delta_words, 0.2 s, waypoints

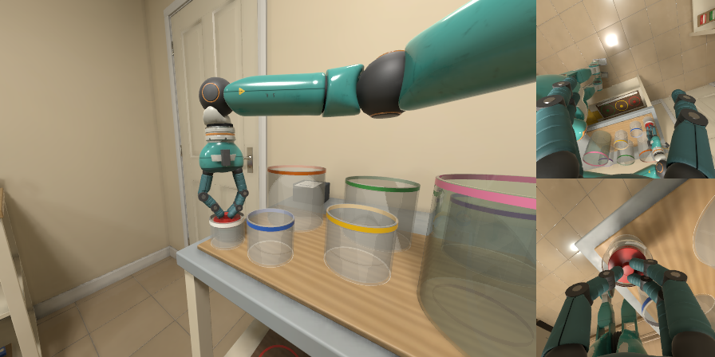R -94 138 374, 2 100 -2, 91 -1 42, 6, tips 0 -11 145, 12 13 146, -12 10 146. L -380 -189 -18, 0 100 0, -51 -1 86, 126, tips 0 75 145, 12 -74 147, -12 -74 147. Base. Head -35 10. Camera 1083, 0 18 98, 100 0 0

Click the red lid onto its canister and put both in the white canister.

R down 2 tipaway 0 close 6t500514494i500489496m500489496 L right 0 B500500500
